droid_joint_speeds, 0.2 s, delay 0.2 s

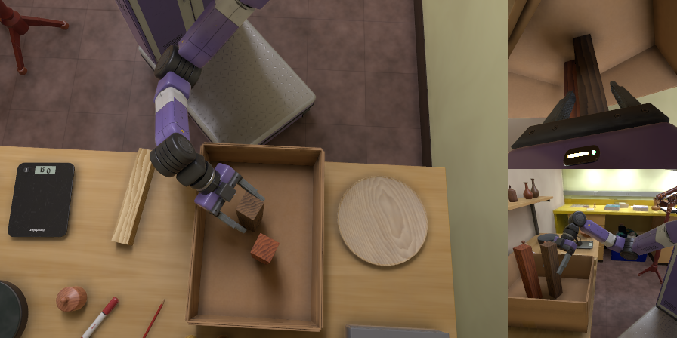R joints 105 48 -57 105 -100 89 143, 694 -388 920, 68 25 -69, -35 94 0, 80. Torso joints 352. Camera 818 -466 1925, -20 15 -97, 62 78 -1

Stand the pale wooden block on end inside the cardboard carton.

[0.16, 0.11, 0.09, 0.05, 0.17, 0.12, -0.57, 0.28, 0.000]
